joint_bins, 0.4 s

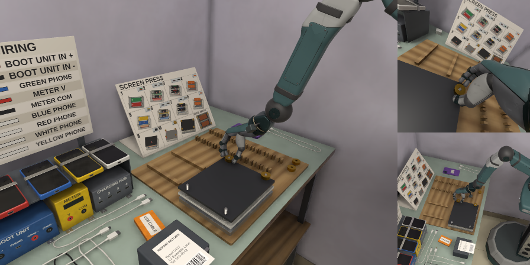R joints -15 52 111 -23 25, 593 176 84, 3 27 -96, 100 -8 1, 34, tips 15 22 124, 24 72 125, 6 71 125. Torso joints 742. Base. Camera 82 735 563, 68 -57 -46, -63 -77 1

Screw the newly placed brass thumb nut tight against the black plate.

120 126 120 143 3 93 128 128 128 128 128 128 128 128 128 128 128 128 128
